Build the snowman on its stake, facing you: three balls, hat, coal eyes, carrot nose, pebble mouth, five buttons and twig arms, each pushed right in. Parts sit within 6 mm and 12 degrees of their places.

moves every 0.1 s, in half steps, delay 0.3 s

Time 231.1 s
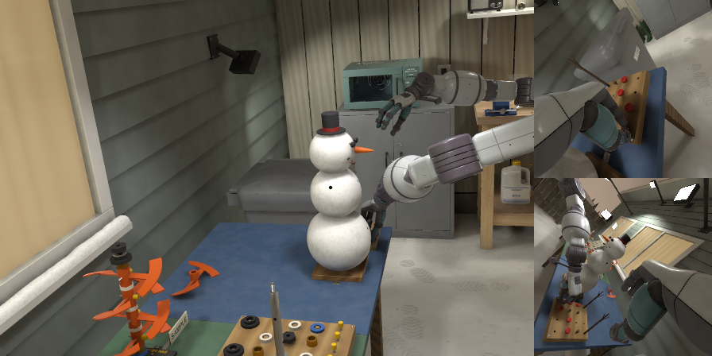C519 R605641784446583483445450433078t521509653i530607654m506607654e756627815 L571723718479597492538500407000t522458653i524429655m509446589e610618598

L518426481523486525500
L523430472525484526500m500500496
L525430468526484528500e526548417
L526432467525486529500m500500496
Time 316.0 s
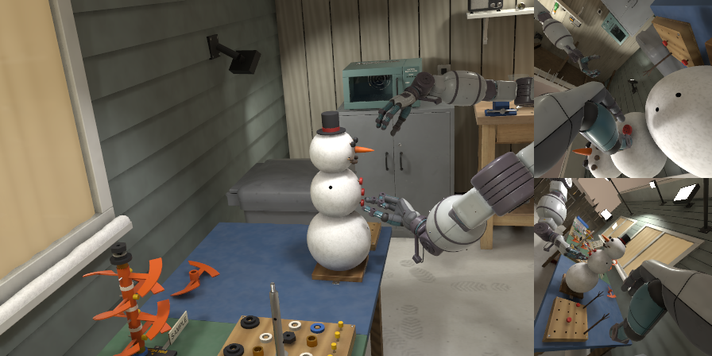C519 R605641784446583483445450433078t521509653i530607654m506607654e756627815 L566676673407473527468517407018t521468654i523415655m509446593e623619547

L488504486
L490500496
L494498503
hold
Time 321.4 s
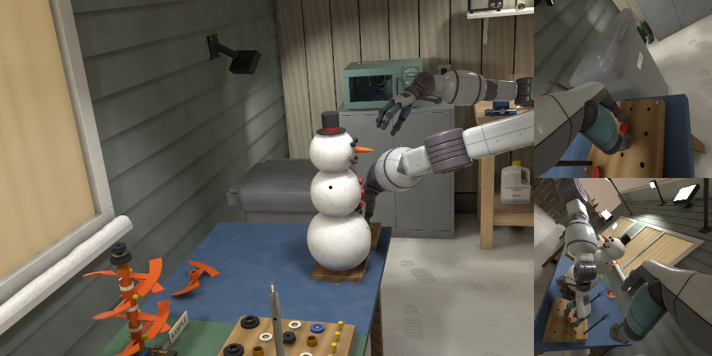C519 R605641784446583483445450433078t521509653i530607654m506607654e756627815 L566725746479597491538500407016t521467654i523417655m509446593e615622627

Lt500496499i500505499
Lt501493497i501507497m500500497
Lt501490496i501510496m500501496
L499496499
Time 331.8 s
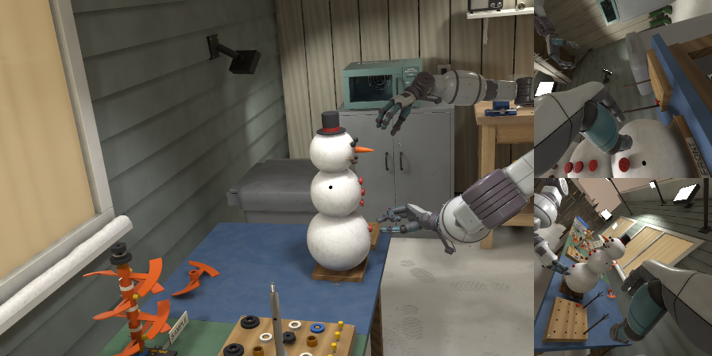C519 R605641783446583483445450433078t521509653i530607654m506607654e756627814 L579702692403525506501527404018t521469654i523415655m509446593e620634566

L473502555500486462500
L466502553502486463500e480478556
L462504549502486463500e480474556
L453504547502486463500e483474556
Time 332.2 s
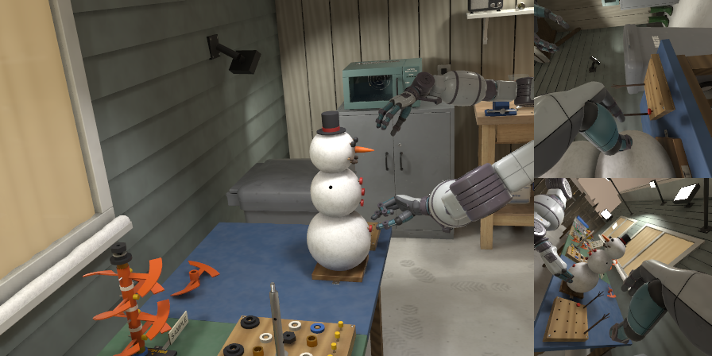C519 R605641784446583483445450433078t521509653i530607654m506607654e756627815 L575704703413548496518524405018t521469654i523415655m509446593e617633577

L448504544502486463500e485474554
L442504541502486463500e486472556
L440506537502486463500e487472557
L437504537502486463500e489472558
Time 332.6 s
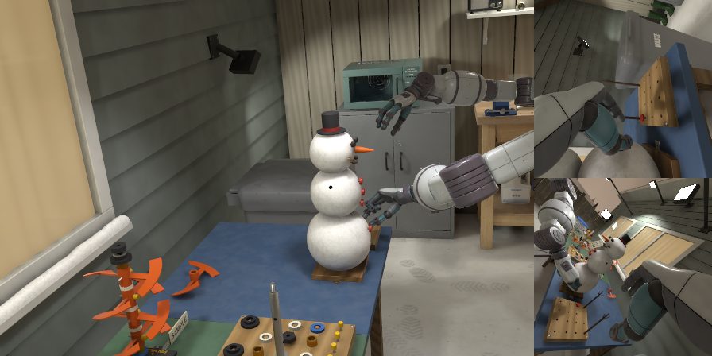C519 R605641784446583483445450433078t521509653i530607654m506607654e756627815 L567705713428568488533519407018t521469654i523415655m509446593e613628589

L435508537502486463500e492474564
L433514536502486463500e496480571
L442518533502488469500e500490566
L464530521502492480500e504506548
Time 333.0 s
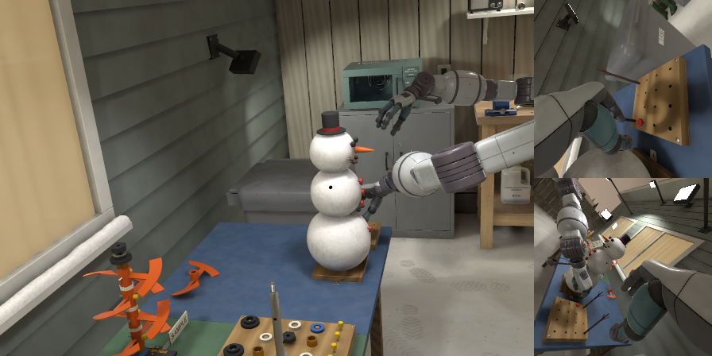C519 R605641784446583483445450433078t521509653i530607654m506607654e756627815 L556707720449584483546509412018t521469654i523415655m509446593e611622602

L485540508501496490500e508520527
L494532500e506518511
L496516502501500499500e504508507
L501512501
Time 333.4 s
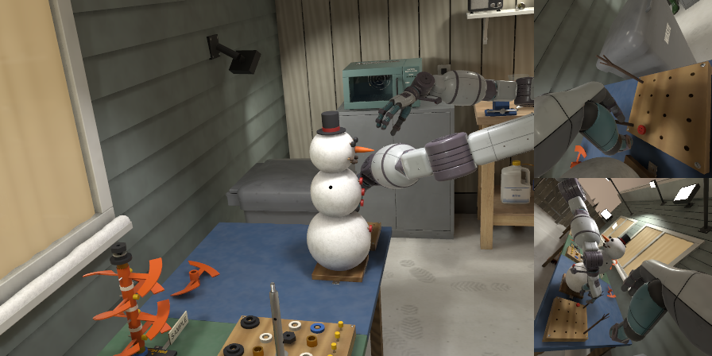C519 R605641784447583483444450433078t521509653i530607654m506607654e756627815 L547713726467592480553500415018t521469654i523415655m509446593e612623612

hold
hold
hold
hold
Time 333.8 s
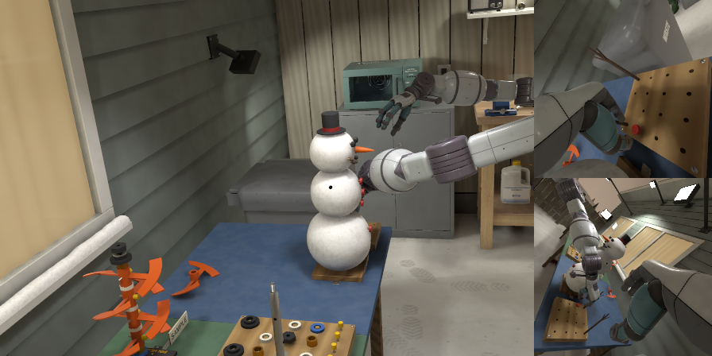C519 R605641783446583483445450433078t521509653i530607654m506607654e756627815 L546716726468593480553500415018t521469654i523415655m509446593e612624614

L501522499
L503542500
L504552501
L500538503
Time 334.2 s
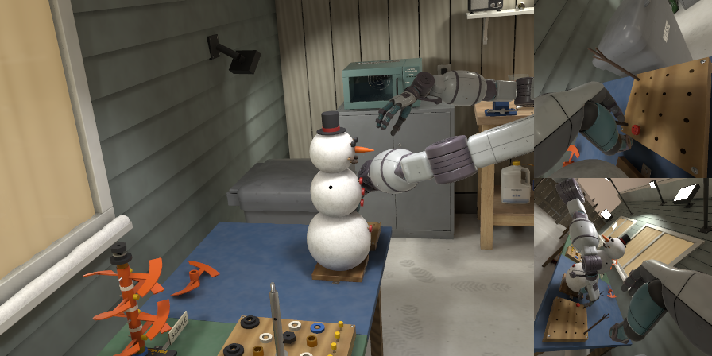C519 R605640784446583483445450433078t521509653i530607654m506607654e756627815 L546717726468593480553500415018t521469654i523415655m509446593e613624614

L500522500
hold
hold
Lt500497500i500503500
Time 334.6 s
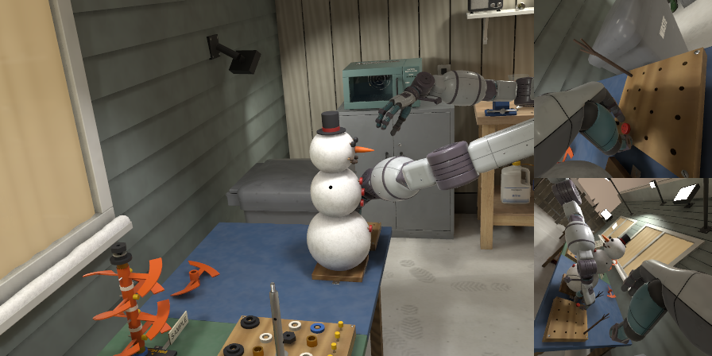C519 R605641784446583483445450433078t521509653i530607654m506607654e756627815 L547726727468593480553500415018t521469654i523415655m509446593e615630616

Lt500493500i501506500
Li501507500
Lt500494500i501507500
Lt500495500i501507500
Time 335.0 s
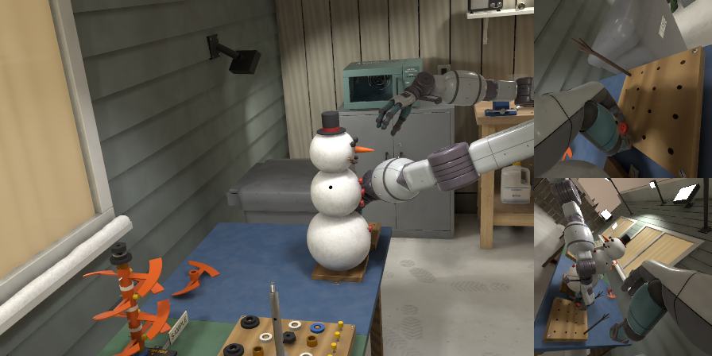C519 R605641784446583483445450433078t521509653i530607654m506607654e756627815 L547726726468593480553500415015t521467654i523417655m509446593e615630616

Lt500495500i501508500
Lt500497499i501505498
Lt500494498i501508497m500500498
Lt501490497i502511496m500501496
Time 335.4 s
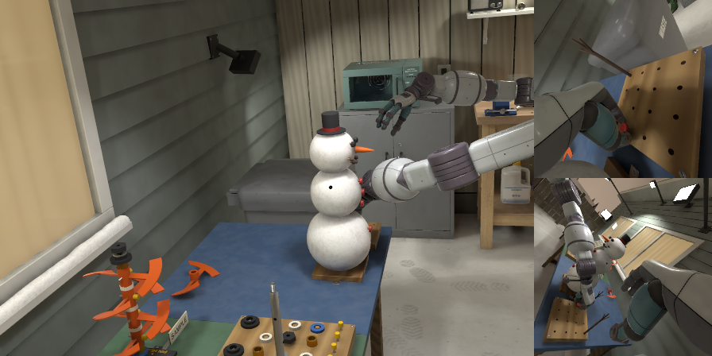C519 R605641784446583483445450433078t521509653i530607654m506607654e756627815 L547725726468593480553501415008t521462654i523421656m509446593e615630616

hold
L500496500m500500496
L500470500m500500496
L501442499499502504500t501491498i501509498m500500496e487464482
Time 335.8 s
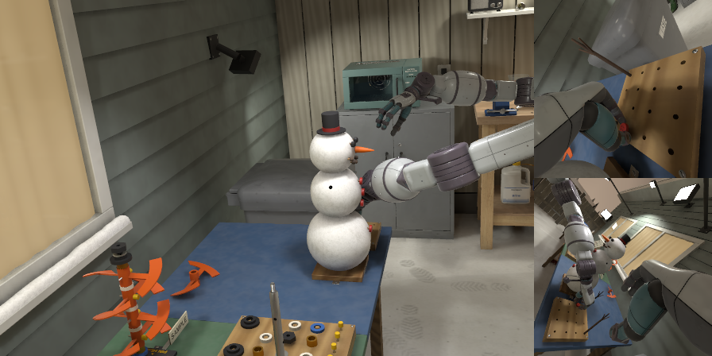C519 R605641784446583483445450433078t521509653i530607654m506607654e756627815 L547726726468593480553500415006t521461653i524423655m509446590e615630616

L507428496499506516500t501492498i501508498m500500496e484460468
L521442489498510528500t501493498m500500496e490476458
L536462482498512534500t501494498i500506498e496500446
L547474476498512537500t502493498i501507498m500499497e501510441
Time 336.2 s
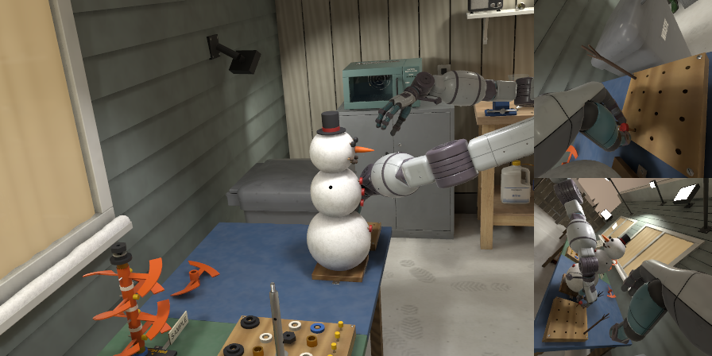C519 R605640784446583483445450433078t521509653i530607654m506607654e756627815 L547716726464591481552502414007t521461653i524423655m509446585e613624612

L558490467498512537500t502492498i501508498e505522439
L566496466498512540500t501491498i501509498m500499498e508528442
L565496463498512540500t501490498i501510498m500499498e511530445
L567498461497512538500t501489497i502510497e514532450
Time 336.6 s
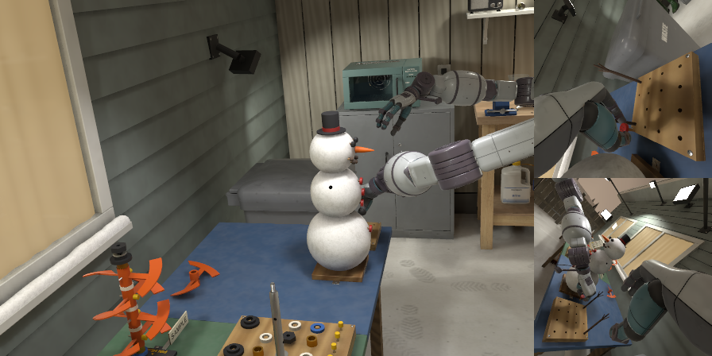C519 R605641784446583483445450433078t521509653i530607654m506607654e756627814 L555710722441579484542513410007t522462653i524423655m509445581e612626601

L561498459497512538500e516530451
L557500457497512538500m500500499e516528454
L552504453498512540500e516528454
L551506452498512540500e516526457
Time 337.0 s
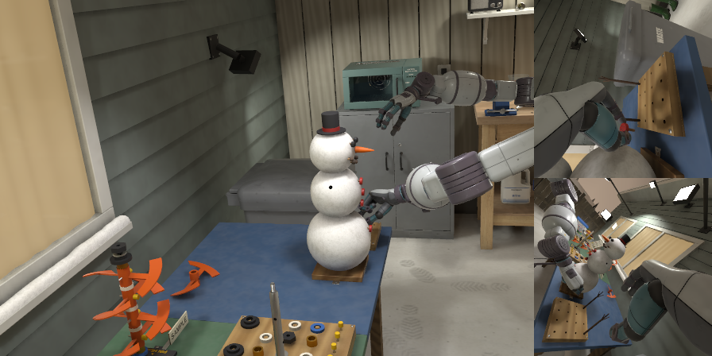C519 R605640784446583483445450433078t521509653i530607654m506607654e756627814 L567707714421561489530522407007t522461653i524423655m509444579e615631590

L547508448497512538500
L542506446497512538500
L537510444497512538500
L532512440498514540500e517516458
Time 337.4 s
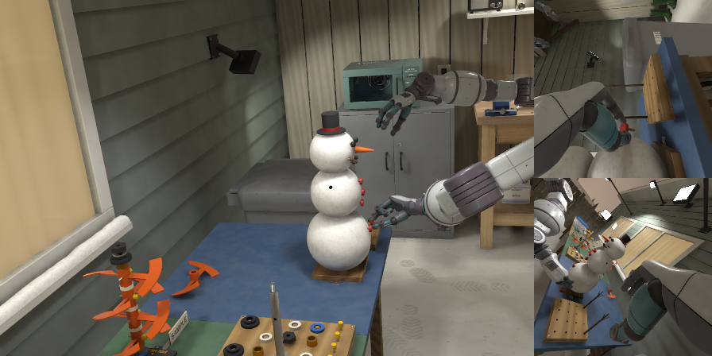C519 R605641784446583483445450433078t521509653i530607654m506607654e756627814 L576707705408538496515527405007t522461653i524423655m509444579e618636581

L528514438498514540500e514512461
L524514434498512540500e514510461
L519516433497512538500e516512463
L515514429498512540500e516508463
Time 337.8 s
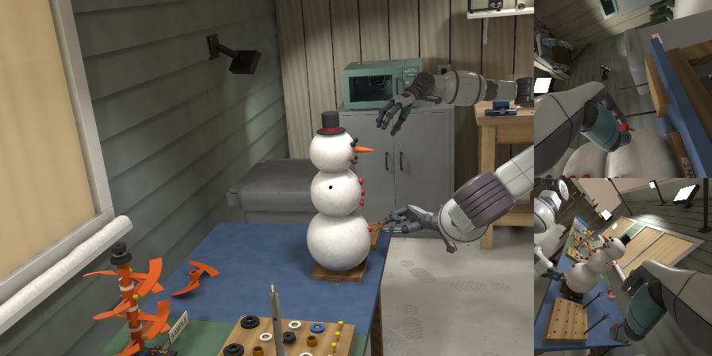C519 R605640784446583483445450433078t521509653i530607654m506607654e756627814 L583707694401513505499528404007t522461653i524423655m509444579e621639572

L513516427498512540500e520514461
L511518428498512540500e531526452
L501518432497512538500
L490516438498510537500
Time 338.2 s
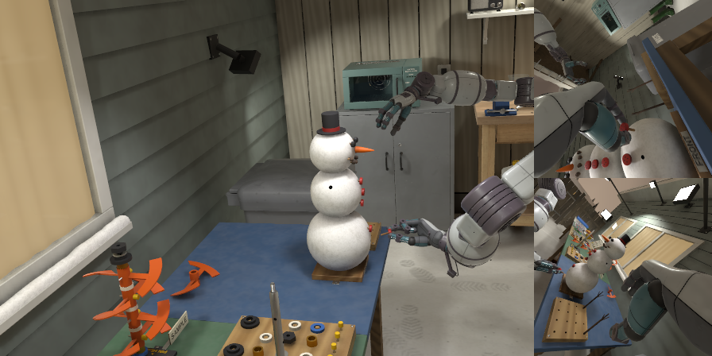C519 R605641784446583483445450433078t521509653i530607654m506607654e756627815 L586708680402487514483525405007t522461653i524423655m509444579e624641564

L472508465499508524500
L462506491500504511500
L462498508
L475502506499498501500t502493498i501508498
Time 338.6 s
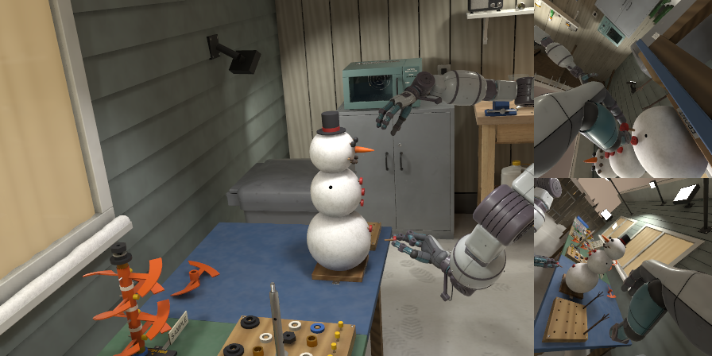C519 R605641783446583483445450433078t521509653i530607654m506607654e756627814 L585710669409465521471518406007t522461653i524423655m509444579e628644558

L487502502t501496499i500505499m500500501
L494500500500500500500m500501503
Lt501495499m500501504
hold
